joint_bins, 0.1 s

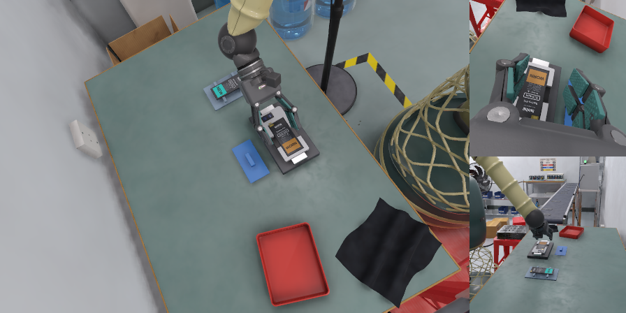R joints 147 20 -5 110 43 -56 45, 682 -222 93, 2 77 -64, 100 -2 0, 66. Torso joints 395. Camera 827 62 770, -2 -39 -92, -87 47 -18

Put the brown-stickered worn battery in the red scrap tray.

129 129 127 130 128 129 127 151 128
